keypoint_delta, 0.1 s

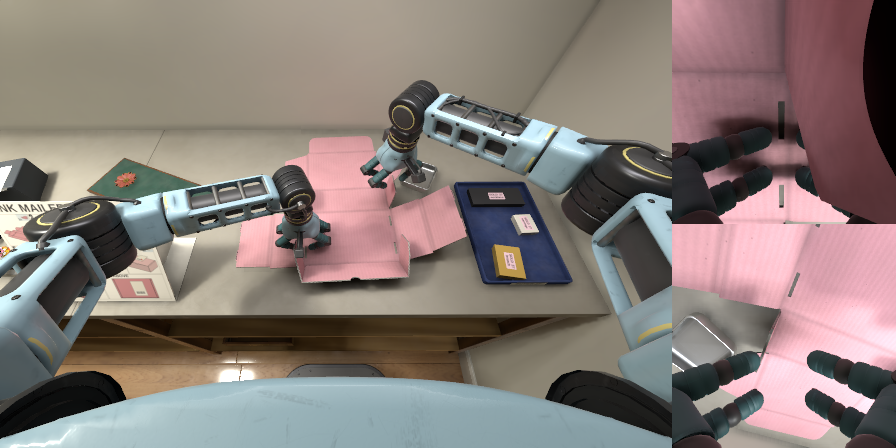R 128 508 448, -3 99 12, -91 2 -42, 34, tips 19 -25 109, 19 25 110, -19 25 110, -19 -25 110. L -79 610 322, 0 100 1, -100 0 -5, 17, tips 19 17 108, 19 -17 108, -19 -17 108, -19 17 108. Base. Head 0 58. Camera 605, 0 85 53, 100 0 0

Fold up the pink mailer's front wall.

R508507531506496510497494541t500500500i500500500m500499500r500500499 L498515497488500499512501500t500506506i500495505m500494504r500507505 B500500500
